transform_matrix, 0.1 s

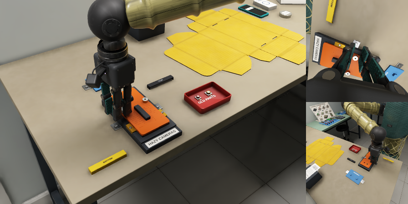R 734 131 50, 0 0 -100, 97 24 0, 21. Base. Camera 205 328 536, 67 -37 -64, -48 -88 1
matrix: -0.242 0.970 -0.001 0.734 0.970 0.242 -0.004 0.131 -0.004 -0.002 -1.000 0.050; gripper: 0.021
base: 0.000 0.000 0.000

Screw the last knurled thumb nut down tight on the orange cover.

matrix: -0.643 0.766 0.001 0.728 0.766 0.643 -0.004 0.128 -0.004 -0.002 -1.000 0.049
